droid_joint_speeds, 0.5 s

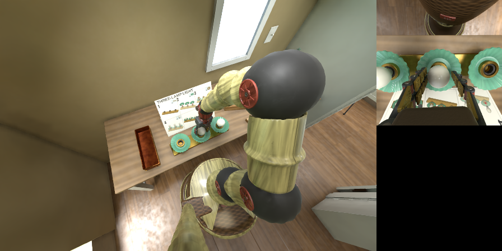R joints -1 -8 39 120 0 27 167, 388 9 126, 1 0 -100, -26 97 0, 66. Torso joints 248. Base. Camera 38 178 901, 46 -10 -88, -21 -98 0

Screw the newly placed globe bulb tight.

[0.01, 0.00, 0.00, 0.00, 0.01, -0.01, -1.43, 0.50, 0.000, 0.000, 0.000, 0.000]
